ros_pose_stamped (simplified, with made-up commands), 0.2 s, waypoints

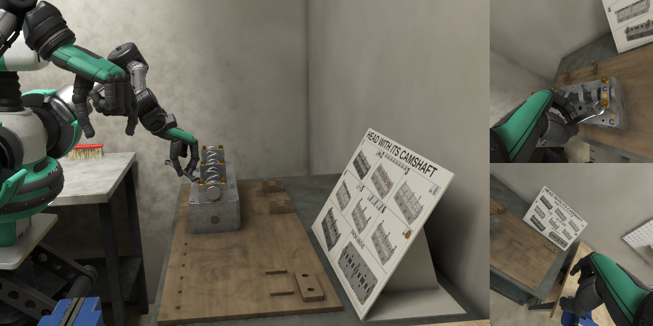R 345 -348 1216, 0 0 -100, 100 1 0, 30, tips 15 16 125, 15 78 126, 6 44 74, -10 40 66, -22 39 59. L 419 98 1015, -5 10 -99, -80 -60 -2, 9, tips 13 -35 125, 23 -58 125, 5 -58 125, -10 -43 56, -22 -42 51. Base. Camera 521 -1082 1341, 5 97 -26, 100 -6 -5
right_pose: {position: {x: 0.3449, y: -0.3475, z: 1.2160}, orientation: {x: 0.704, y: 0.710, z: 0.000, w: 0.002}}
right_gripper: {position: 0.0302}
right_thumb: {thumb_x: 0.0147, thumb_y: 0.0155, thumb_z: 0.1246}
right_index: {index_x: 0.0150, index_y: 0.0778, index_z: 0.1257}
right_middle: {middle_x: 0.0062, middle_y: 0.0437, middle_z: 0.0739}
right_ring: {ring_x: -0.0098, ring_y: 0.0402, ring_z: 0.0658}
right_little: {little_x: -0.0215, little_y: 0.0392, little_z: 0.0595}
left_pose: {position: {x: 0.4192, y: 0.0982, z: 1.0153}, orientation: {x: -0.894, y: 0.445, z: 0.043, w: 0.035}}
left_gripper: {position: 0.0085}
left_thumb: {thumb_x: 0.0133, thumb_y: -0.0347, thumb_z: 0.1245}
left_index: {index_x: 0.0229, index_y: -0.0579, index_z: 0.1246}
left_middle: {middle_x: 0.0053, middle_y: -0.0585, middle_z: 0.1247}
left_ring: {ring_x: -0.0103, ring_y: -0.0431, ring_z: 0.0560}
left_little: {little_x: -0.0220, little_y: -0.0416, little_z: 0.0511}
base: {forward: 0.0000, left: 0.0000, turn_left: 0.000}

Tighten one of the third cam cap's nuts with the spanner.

right_pose: {position: {x: 0.3450, y: -0.3479, z: 1.2162}, orientation: {x: 0.706, y: 0.708, z: 0.000, w: 0.003}}
right_gripper: {position: 0.0304}
right_thumb: {thumb_x: 0.0147, thumb_y: 0.0156, thumb_z: 0.1246}
right_middle: {middle_x: 0.0061, middle_y: 0.0440, middle_z: 0.0741}
right_ring: {ring_x: -0.0098, ring_y: 0.0402, ring_z: 0.0660}
right_little: {little_x: -0.0214, little_y: 0.0393, little_z: 0.0595}
left_pose: {position: {x: 0.4372, y: 0.1066, z: 1.0149}, orientation: {x: -0.824, y: 0.564, z: 0.036, w: 0.038}}
left_gripper: {position: 0.0002}
left_thumb: {thumb_x: 0.0166, thumb_y: -0.0546, thumb_z: 0.1176}
left_index: {index_x: 0.0217, index_y: -0.0499, index_z: 0.1217}
left_middle: {middle_x: 0.0050, middle_y: -0.0483, middle_z: 0.1196}
left_ring: {ring_x: -0.0107, ring_y: -0.0424, ring_z: 0.0558}
left_little: {little_x: -0.0216, little_y: -0.0416, little_z: 0.0511}
base: {forward: -0.0001, left: 0.0006, turn_left: 0.000}
